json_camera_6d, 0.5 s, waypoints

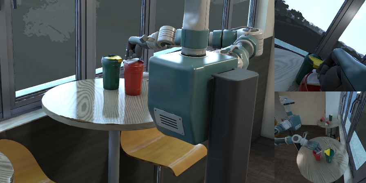R -42 -142 1940, -47 73 50, -55 -68 48, 0, tips 21 44 80, 17 49 125, 6 44 75, -10 40 66, -23 39 60. Camera 1655, 3 -95 -30
{"arm": {"position": [-0.042, -0.142, 1.940], "rotation": [-0.688, 0.051, -0.724, -0.553, -0.682, 0.478], "gripper": 0.000, "thumb": [0.021, 0.044, 0.080], "index": [0.017, 0.049, 0.125], "middle": [0.006, 0.044, 0.075], "ring": [-0.010, 0.040, 0.066], "little": [-0.023, 0.039, 0.060]}}

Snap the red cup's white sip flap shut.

{"arm": {"position": [-0.018, -0.206, 1.908], "rotation": [-0.690, 0.052, -0.722, -0.557, -0.676, 0.483], "gripper": 0.000, "thumb": [0.022, 0.044, 0.081], "index": [0.018, 0.047, 0.125], "middle": [0.006, 0.044, 0.074], "ring": [-0.010, 0.040, 0.066], "little": [-0.023, 0.039, 0.061]}}
